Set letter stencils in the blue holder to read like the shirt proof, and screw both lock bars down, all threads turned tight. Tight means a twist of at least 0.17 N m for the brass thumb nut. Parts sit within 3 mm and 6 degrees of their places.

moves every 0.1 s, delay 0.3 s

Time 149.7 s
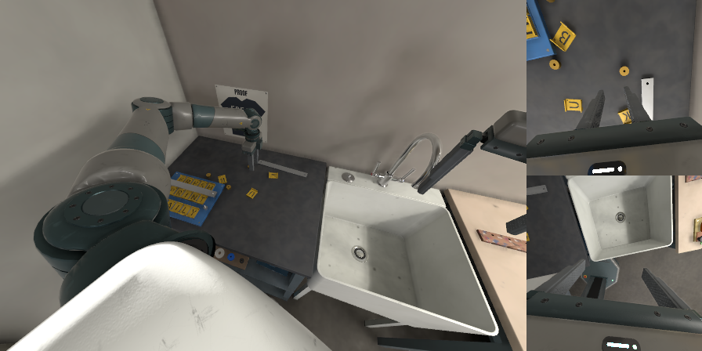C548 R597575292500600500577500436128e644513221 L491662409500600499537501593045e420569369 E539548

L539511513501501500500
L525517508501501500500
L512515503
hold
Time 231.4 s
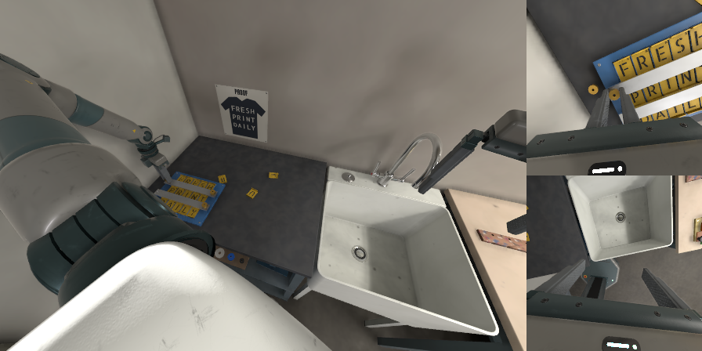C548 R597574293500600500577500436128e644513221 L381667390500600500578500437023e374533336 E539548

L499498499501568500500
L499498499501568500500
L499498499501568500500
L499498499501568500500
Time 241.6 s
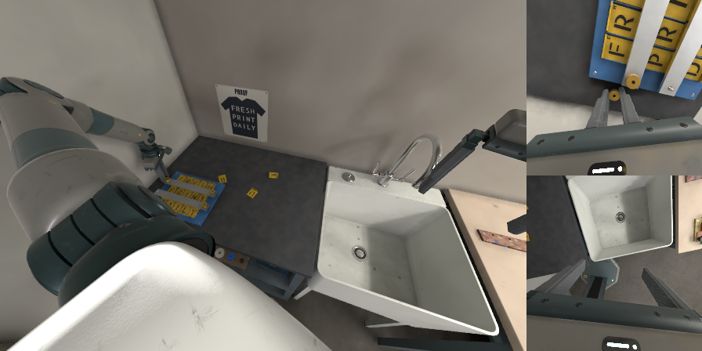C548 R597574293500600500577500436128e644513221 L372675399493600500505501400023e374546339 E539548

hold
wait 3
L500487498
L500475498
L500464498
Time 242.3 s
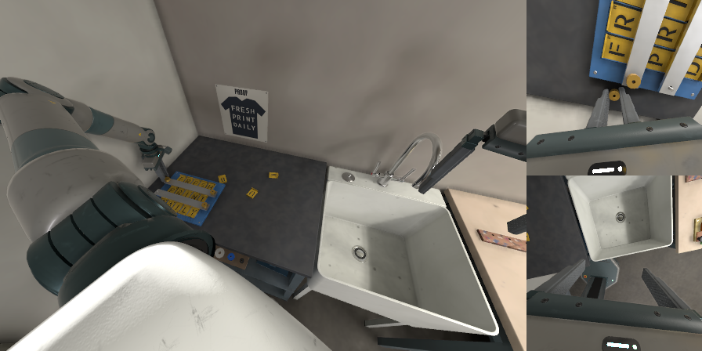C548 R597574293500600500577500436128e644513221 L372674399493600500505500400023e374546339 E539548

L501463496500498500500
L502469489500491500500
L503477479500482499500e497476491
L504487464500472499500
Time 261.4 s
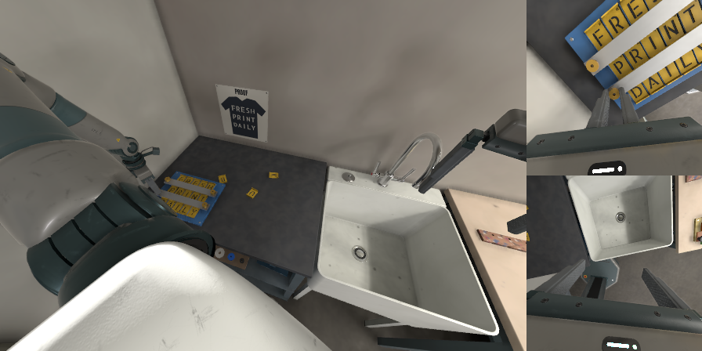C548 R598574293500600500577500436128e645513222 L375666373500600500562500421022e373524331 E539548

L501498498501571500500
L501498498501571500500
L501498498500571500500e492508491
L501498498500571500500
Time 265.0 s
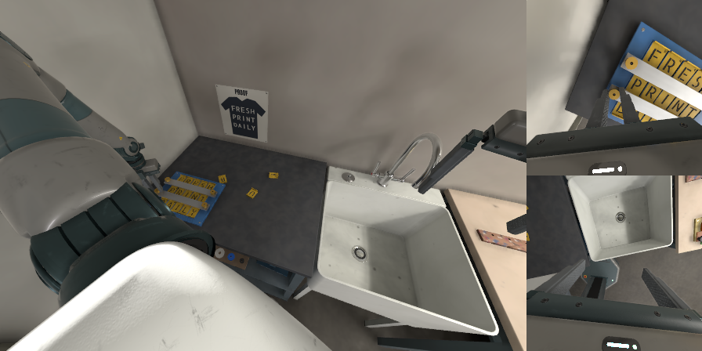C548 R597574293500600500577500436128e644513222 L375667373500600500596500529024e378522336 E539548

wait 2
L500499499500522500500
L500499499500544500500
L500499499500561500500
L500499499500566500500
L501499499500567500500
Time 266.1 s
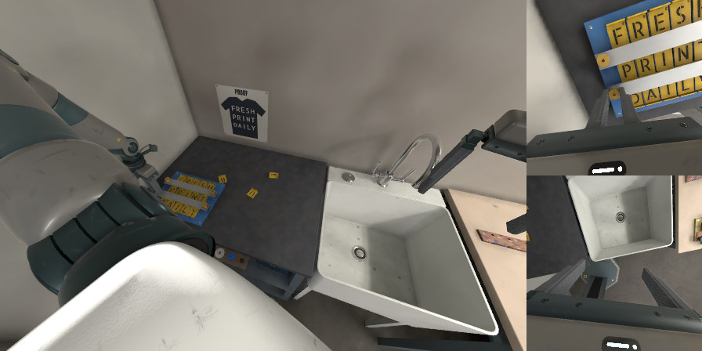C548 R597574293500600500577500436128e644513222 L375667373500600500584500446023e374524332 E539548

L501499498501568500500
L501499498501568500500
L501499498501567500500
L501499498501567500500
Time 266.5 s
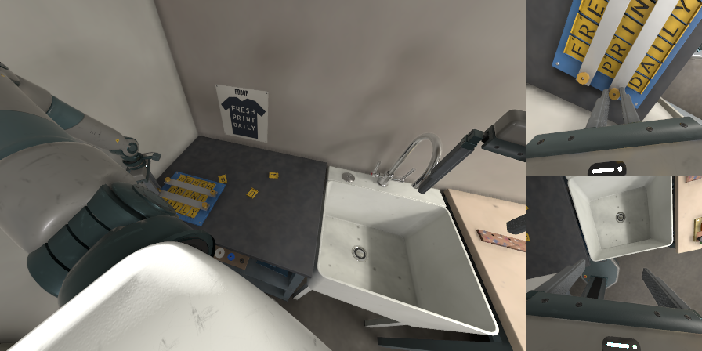C548 R598574293500600500577500436128e644513222 L375667373500600500522500402023e371526329 E539548

L501499498501565500500
L500499498500489500500
L499499499
hold
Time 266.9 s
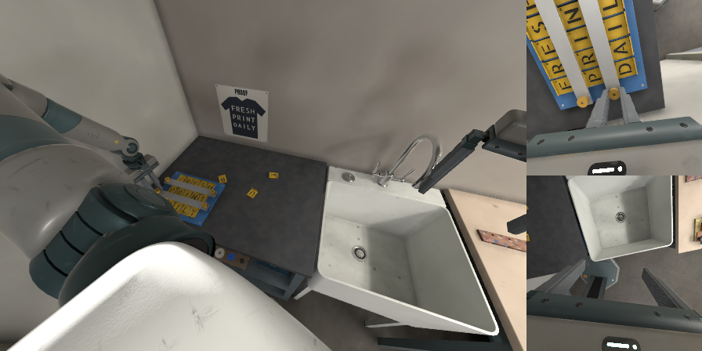C548 R598574293500600500577500436128e644513222 L375666373500600500449500414024e368528326 E539548

hold
hold
L499499499500516500500
L499499499500532500500
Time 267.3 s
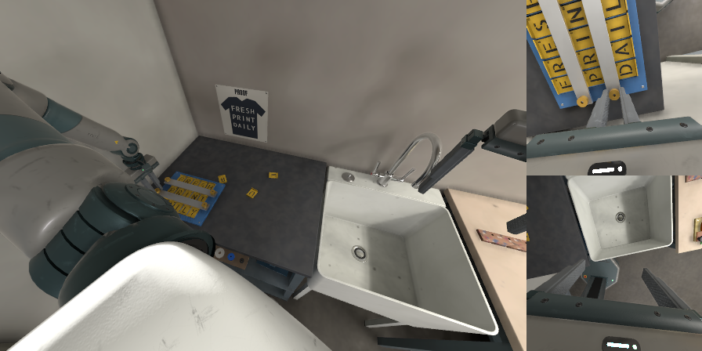C548 R597574293500600500577500436128e644513222 L375667373500600500463500407023e368527327 E539548

L499499499500532500500
L500499499500520500500
hold
hold
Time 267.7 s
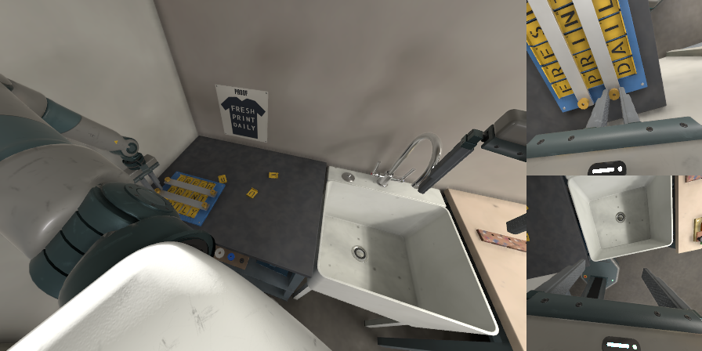C548 R597574293500600500577500436128e644513222 L375666373501600500447500415023e368528326 E539548

hold
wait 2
L500499498500514500500
L500499498500525500500
L500499498500525500500
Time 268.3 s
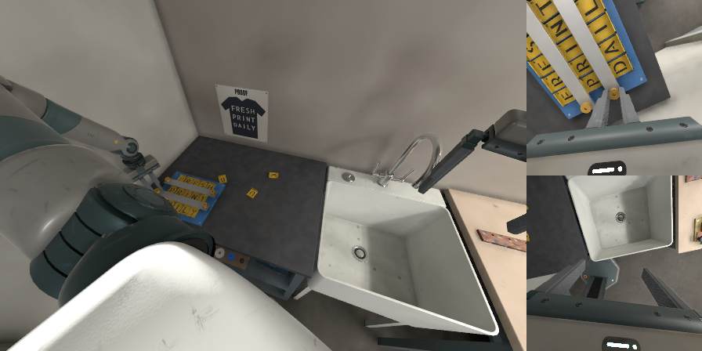C548 R597574293500600500577500436128e644513222 L375666373501600500438500422022e368528326 E539548

hold
hold
hold
hold
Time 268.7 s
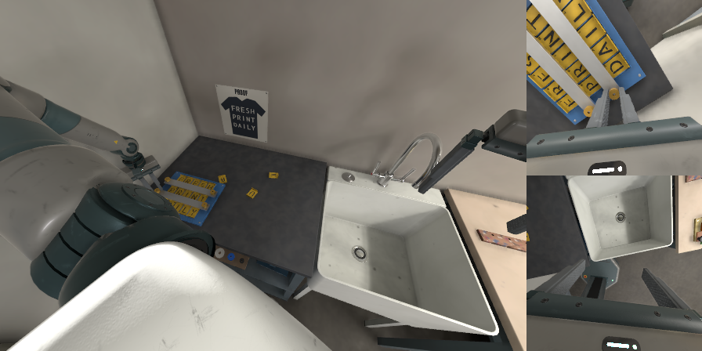C548 R597574293500600500577500436128e644513222 L375666373501600500424500435022e367528325 E539548

L500499498500502501513
hold
hold
L501498499
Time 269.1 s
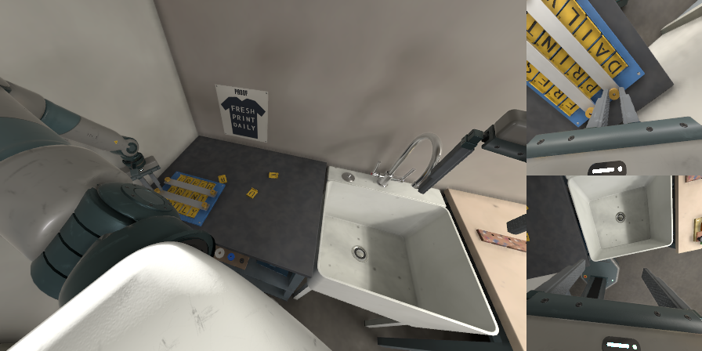C548 R597574293500600500577500436128e644513222 L375666373501600500422500438022e367528325 E539548

hold
hold
hold
L500484499
L500470499
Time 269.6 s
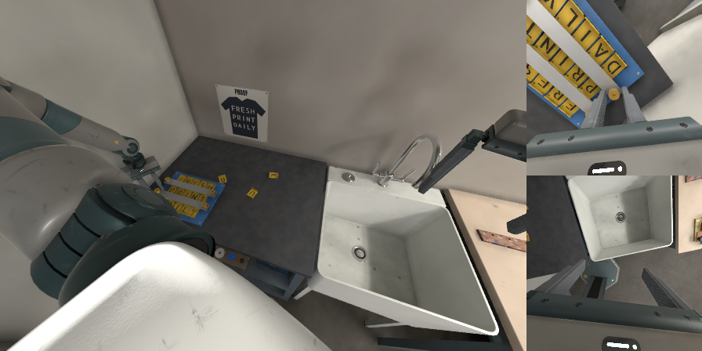C548 R597574293500600500577500436128e644513222 L375666373500600500421500439035e367528326 E539548

L501461498
L504459497e496477481
L510457495e497476480
L519454494500500499540e500472481
L532455491500500499540e504470484
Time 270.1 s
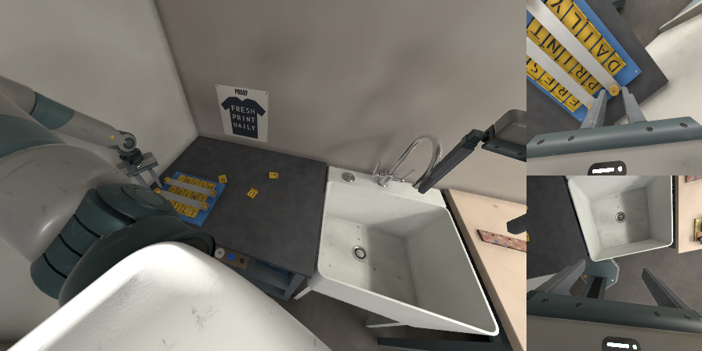C548 R597574293500600500577500436128e644513221 L375659373500600500421500439035e367523322 E539548

L544458487500500499540e507470489
L555466484500500500515e509475495
L560473482
L564482481
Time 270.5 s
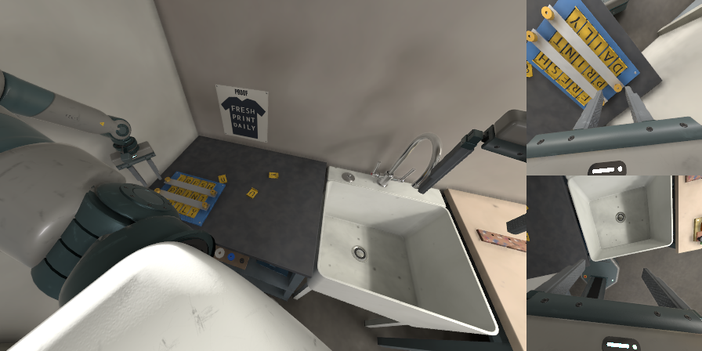C548 R597574293500600500577500436128e644513222 L381645371500600500421500439065e367514316 E539548

L565488481
L566493481
L566496481
L566498481
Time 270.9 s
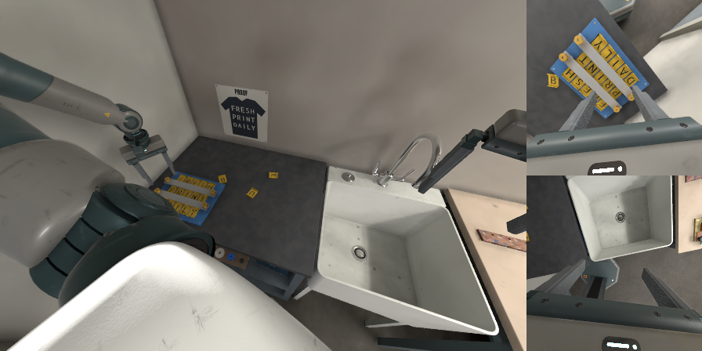C548 R597574293500600500577500436128e644513222 L399635366499600500421500439080e370506315 E539548

L564499482
L559499483
L552499485
L543499487
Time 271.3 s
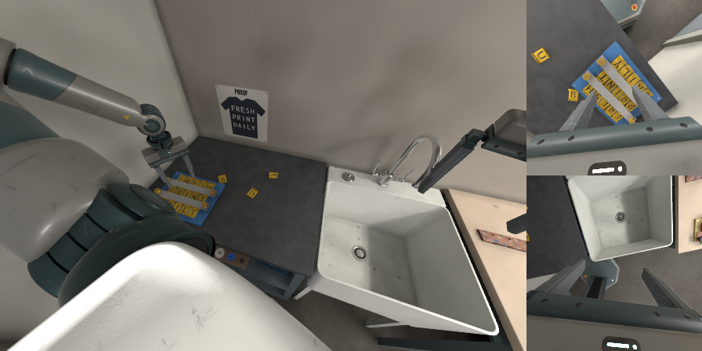C548 R597574293500600500577500436128e644513222 L421634360499600500421499439080e373508322 E539548

L534499489
L521499493
L511498495
hold
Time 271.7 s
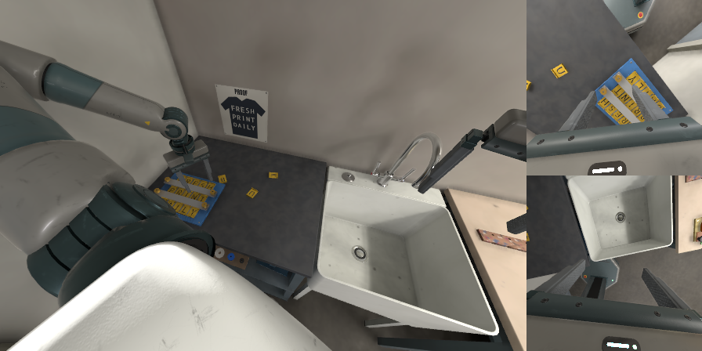C548 R597574293500600500577500436128e644513222 L439633355499600500421499439080e373519330 E539548

hold
hold
hold
hold
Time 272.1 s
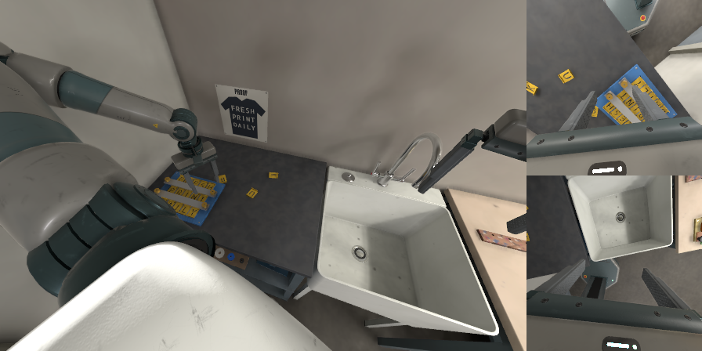C548 R597574293500600500577500436128e644513222 L445633354500600500421500439080e374524333 E539548

hold
hold
hold
hold
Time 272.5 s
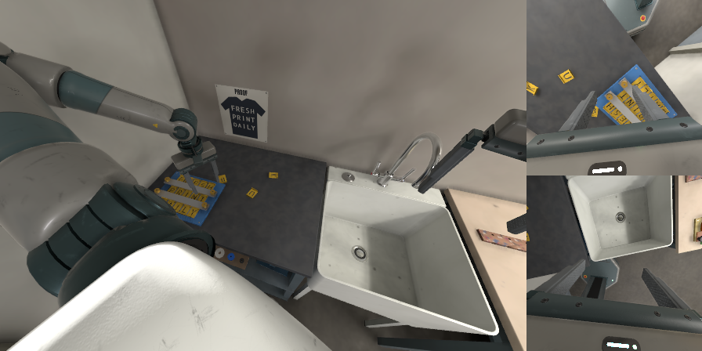C548 R597574293500600500577500436128e644513222 L445633354500600500421500439080e374524333 E539548

hold
hold
hold
hold
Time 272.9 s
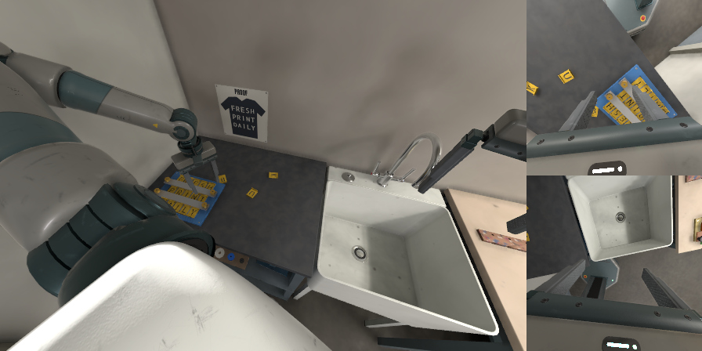C548 R597574293500600500577500436128e644513222 L445633354500600500421500439080e374524333 E539548

done
